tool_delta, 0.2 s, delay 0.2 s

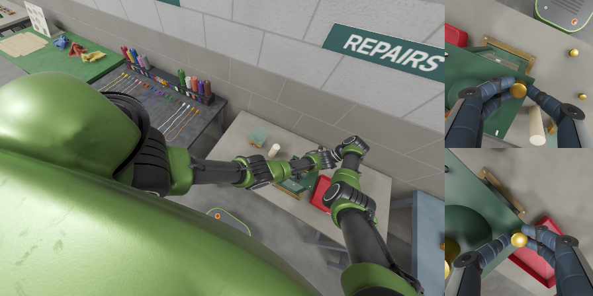R 556 818 315, 9 100 4, 94 -10 33, 14, tips 0 -18 144, 12 12 145, -12 15 146. L 385 818 274, 9 100 -2, -96 9 26, 14, tips 0 17 144, 12 -14 145, -12 -14 145. Base. Camera 1018, 0 88 48, 100 0 0

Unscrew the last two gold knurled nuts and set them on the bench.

R498501500502511371486t500515494i500494498m500490497 L502500500498490373486t500488495i500510496m500510496 B500500500
